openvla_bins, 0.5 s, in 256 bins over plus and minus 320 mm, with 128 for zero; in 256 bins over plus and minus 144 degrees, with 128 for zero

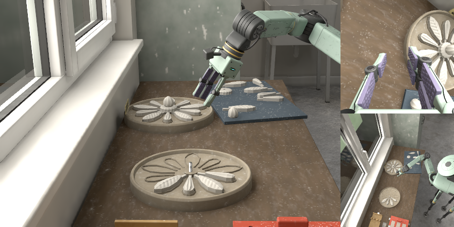R 104 -50 1597, -48 81 34, -37 -53 76, 40. Base. Camera 582, -3 -95 -31

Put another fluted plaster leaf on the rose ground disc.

157 110 179 133 135 128 84 128 128 128
